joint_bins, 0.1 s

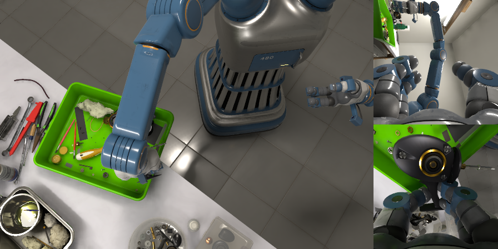R joints 31 51 10 41 -27 82 -128, 543 -502 141, -4 0 -100, -26 96 1, 9, tips 0 -18 114, 15 10 119, -15 17 116. L joints 47 67 49 112 52 56 41, 429 -11 213, 0 -94 34, 16 34 93, 50, tips 0 37 116, 15 -35 117, -15 -35 117. Torso joints 86. Camera 687 -402 901, -31 4 -95, 14 99 0

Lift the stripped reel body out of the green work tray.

120 125 123 134 129 129 159 0 128 128 128 128 128 128 128 128 128 128 128 128 128 128 128 128 112 128 128 128 128 128 128 128 128 128 128
